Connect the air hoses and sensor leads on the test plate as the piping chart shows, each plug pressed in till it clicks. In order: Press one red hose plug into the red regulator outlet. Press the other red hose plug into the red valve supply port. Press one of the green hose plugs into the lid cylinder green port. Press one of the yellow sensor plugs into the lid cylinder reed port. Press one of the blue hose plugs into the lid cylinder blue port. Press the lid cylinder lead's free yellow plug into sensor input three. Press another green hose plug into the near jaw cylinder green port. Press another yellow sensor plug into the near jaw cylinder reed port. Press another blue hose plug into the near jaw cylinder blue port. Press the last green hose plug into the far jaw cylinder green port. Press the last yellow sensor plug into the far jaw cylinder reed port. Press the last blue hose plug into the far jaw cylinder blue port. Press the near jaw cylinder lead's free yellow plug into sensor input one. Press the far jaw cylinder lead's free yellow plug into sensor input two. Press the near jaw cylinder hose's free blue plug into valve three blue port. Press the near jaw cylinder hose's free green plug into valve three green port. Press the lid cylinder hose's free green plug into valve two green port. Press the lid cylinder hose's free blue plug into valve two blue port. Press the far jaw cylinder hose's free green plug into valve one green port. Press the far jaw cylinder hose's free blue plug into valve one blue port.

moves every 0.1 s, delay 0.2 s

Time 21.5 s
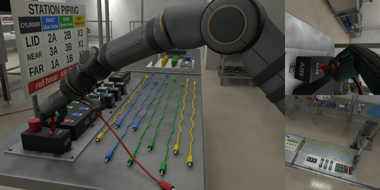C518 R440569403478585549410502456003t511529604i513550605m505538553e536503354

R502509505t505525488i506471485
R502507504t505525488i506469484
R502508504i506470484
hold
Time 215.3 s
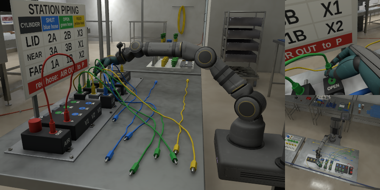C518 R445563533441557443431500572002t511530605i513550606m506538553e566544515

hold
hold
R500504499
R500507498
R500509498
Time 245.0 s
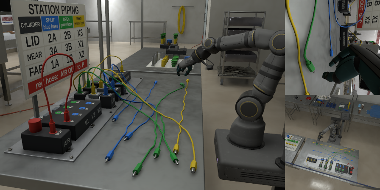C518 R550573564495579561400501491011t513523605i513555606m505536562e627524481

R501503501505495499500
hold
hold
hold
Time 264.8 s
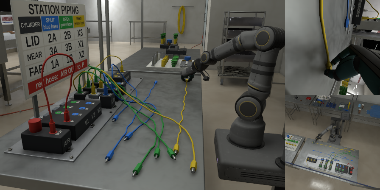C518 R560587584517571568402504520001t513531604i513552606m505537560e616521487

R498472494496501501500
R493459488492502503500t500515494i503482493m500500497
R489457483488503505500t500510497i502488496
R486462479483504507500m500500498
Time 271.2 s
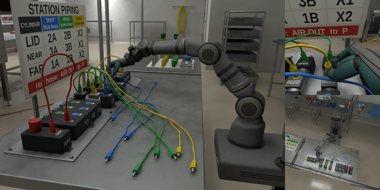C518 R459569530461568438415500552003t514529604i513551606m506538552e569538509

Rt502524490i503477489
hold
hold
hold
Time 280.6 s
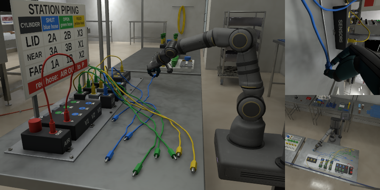C518 R514575572516578561402504522002t514530604i513551605m506537554e594522495

R482478484478504509500
R482478484478504509500
R482479484479503509500
R482479484479503509500
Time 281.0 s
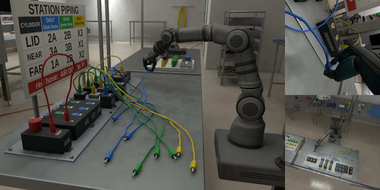C518 R508567565510592538403500526003t514529604i513551605m506538552e592523496

R482480484479504509500
R482481484478504509500
R482483483478504509500t500511496i501488496
R481486483478504509500t500513495i502486495
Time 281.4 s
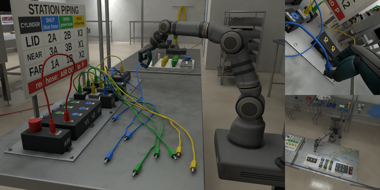C518 R501560559501599513405497531003t514529604i513551605m506538552e588525499

R480488482478504509500t501516494i503484494
R479490481479504509500t501518493i503482493
R479492480479504509500t501520492i503480491
R478495479479504509500t502522491i504478490
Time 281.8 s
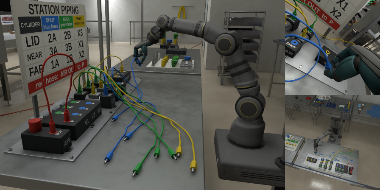C518 R494555551491599487407496536002t514530604i514551605m506538552e584527503

R478497478478504509500
R477500477478503509500
R476501476478504509500
R476503476479504509500
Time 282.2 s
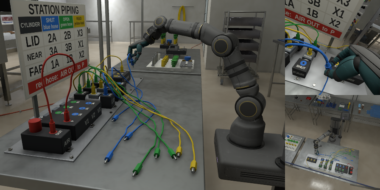C518 R486553543480591463409497542002t513530604i513550605m506538552e581529505

R476505476479504509500t502520492i503481492
R478514478482503507500t502522491i504479491
R481523480486502506500t501515494i499485494
R486528485492501503500t506511496
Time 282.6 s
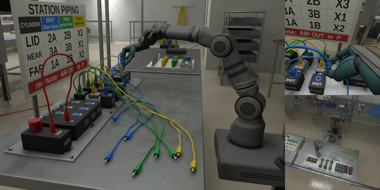C518 R477553533469576442411499546001t513530604i521550605m506538552e580530506

R491526490496501502500t508508498i498490497
R495517495t507510497i501491497
Ri501492497
Rt500511496i501491497
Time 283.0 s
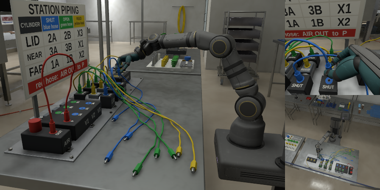C518 R472562528465568436412500548003t514529604i513550605m506538552e579530506

hold
hold
hold
hold
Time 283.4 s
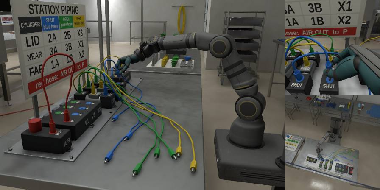C518 R472563528465568436412500548002t515530604i513551605m506538552e579530506

hold
Rt500509497
R500500500500500502500
R500500500500500504500
R501501500500500507500
R501502500501500509500
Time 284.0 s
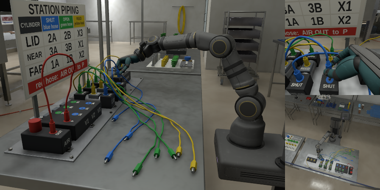C518 R472563528465568436412500548002t515530604i513551605m506538552e579530506

R501503500501500510500
R501502501500500510500t499509497i502490497
R500502500500500509500
R501502500500500508500
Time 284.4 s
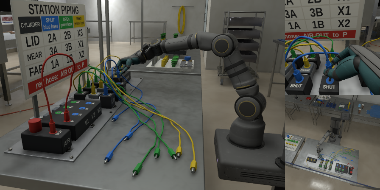C518 R472564528458565436413491548002t515530604i513551605m506538552e581529506

R500502500500500506500
R500500501500500504500
R500500500
hold
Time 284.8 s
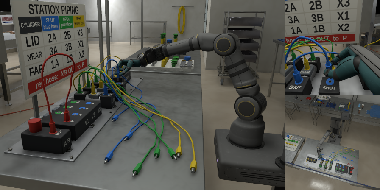C518 R472564528452560436414482548002t514530604i513551606m506538552e583528506

hold
hold
hold
hold
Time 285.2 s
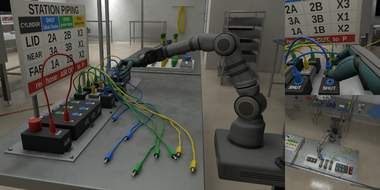C518 R472564528451559436414481548002t514530604i514551606m506538552e583528506

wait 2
R501503499
R502507498
R502510498
R501510500
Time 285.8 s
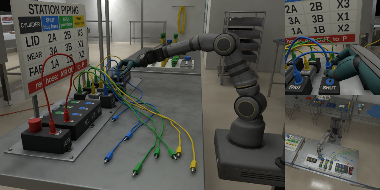C518 R472565528451559436414481548002t514530604i514551606m506538552e583528506

hold
R500503501
hold
Rt499510497i501488496
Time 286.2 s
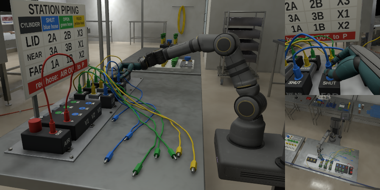C518 R473568527451559436414481548002t515530604i514551606m506538552e583528506

Rt499512496i502486495
Rt500517493i503482492m500500501
R499502500499500499500t501524489i505475488
R499502500499500498500t502528486i506472485
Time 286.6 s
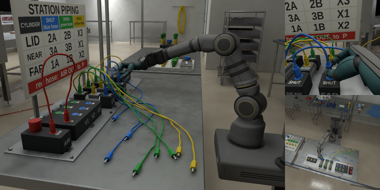C518 R473568527451559436414481548002t514530604i513551605m506538552e583528506

R499502501499500498500t502529485i506471484
R499502501499500498500
R499503501498500498500
R499504500498500498500
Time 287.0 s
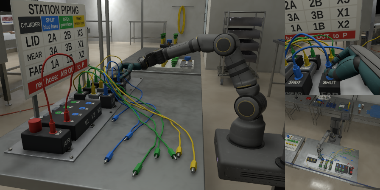C518 R473568527452559436414482548001t515531604i513550605m506538553e583528506

R499507501498500498500
R499510501
R500514501
R500514500
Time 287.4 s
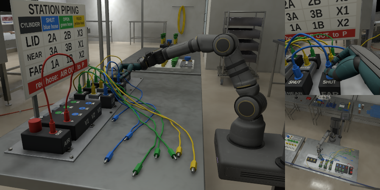C518 R473569527453559434414485549001t515531604i513550605m506538553e582529507

R500513499
Rt499527486
R500510498t499527486
hold
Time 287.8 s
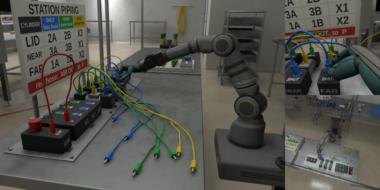C518 R473571528452558434414485549000t518532603i513551605m506538553e582529507

hold
hold
R500503500
R500499500
R500497500
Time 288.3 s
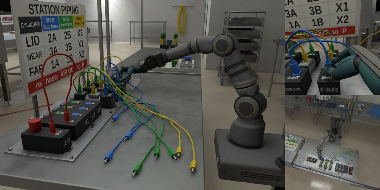C518 R473572527452559434414485549000t518533603i513552605m506538553e582529507

R500496500
hold
hold
hold
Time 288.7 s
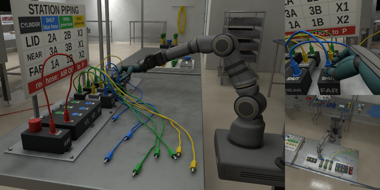C518 R473571527453559434414486549000t517533603i513552605m506538553e582529507

Re497500495
Re493500490
Re490500486
Re490500485
Re489501485
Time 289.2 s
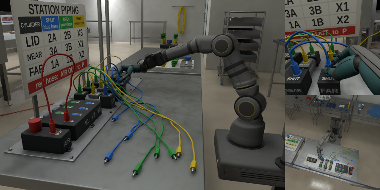C518 R473571527453559434414486549000t517532604i513551605m506538553e581529506

Re489502485
Re488503484
Re487504484
R500499501e486505483
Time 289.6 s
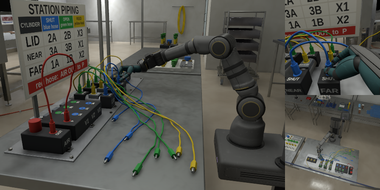C518 R473571527453559434414486549000t516532604i513551605m506538553e577530500

Re485507482
Rt501514494i503484494e486507485
R499499501t499500500i500500501
R499500502t500499500i500501500
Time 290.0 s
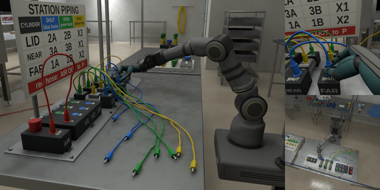C518 R473571528453559434414486549000t516532604i513551605m506538553e572531494

R499500503t500499500i500501500
R501497506t500499499i500502499
R505490511t500499499i500503499
R510478517t498495500i500504500m500499503
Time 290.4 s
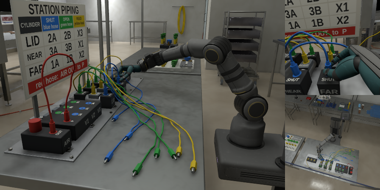C518 R472571528453559434414486548004t516529604i513553606m506538553e570533492

R515464521t497494500i500502500m500500505
R518456511m499500505
R520456490500499499500t498498500m499500505
R519466465499498498500m500500502
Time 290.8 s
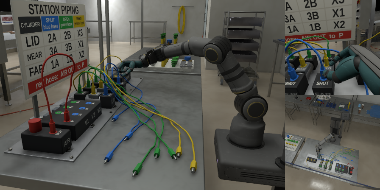C518 R475565533453559434414486549010t515525604i513556605m506537556e571532494

R518478448499497498500m500500502
R517488439499497498500m500500502
R516493436499497498500
R516494435499497498500
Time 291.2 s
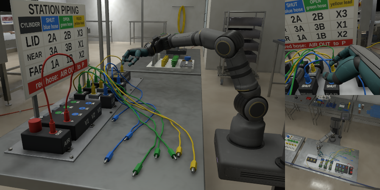C518 R482552524455559433413487547012t513523604i513557605m505537560e583526491

R515494435499497498500m500500501
R515494435499497498500
R515493435499497498500
R515494436499497497500
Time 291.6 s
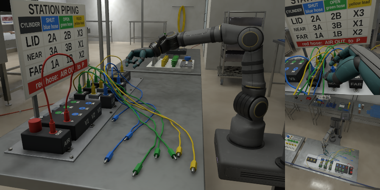C518 R488550502458559431411489545012t513523604i513556605m505537561e603521492

R515493436499497497500
R515494436499497498500
R515494435499496498500
R515494436498497498500
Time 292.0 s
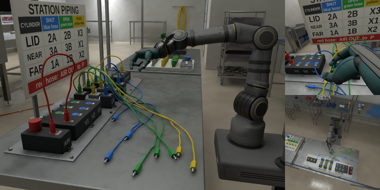C518 R494547479462560429410492542012t513523604i513556605m505537562e614521495

R515495436498497498500
R515495436498497498500e503500492
R515495435499497498500e499500491
R514495435499497498500
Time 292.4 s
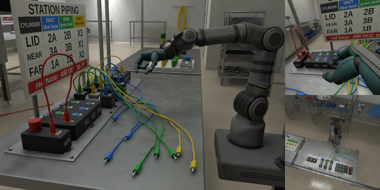C518 R499545456466559427408495539012t513523604i513556605m505537562e618522493

R515496435499498498500
R515496436498498498500
R515496436498498498500
R515497436498497498500
